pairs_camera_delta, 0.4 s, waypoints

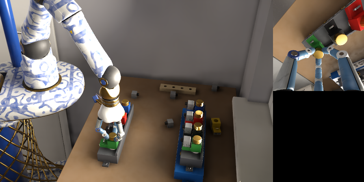R -87 160 1227, 0 81 58, 98 -12 16, 23, tips 0 -19 146, 17 10 146, -17 10 146. Base. Camera 1758, 0 -82 -58

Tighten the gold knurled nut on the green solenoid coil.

position x=+0 y=-1 z=+0 rotation rx=+0.0 ry=+41.7 rz=+29.4 grip=-14 thumb thumb_x=+0 thumb_y=+10 thumb_z=-5 index index_x=-14 index_y=-6 index_z=-7 middle middle_x=+12 middle_y=-8 middle_z=-6 | base forward=+0 left=+0 turn_left=+0.0
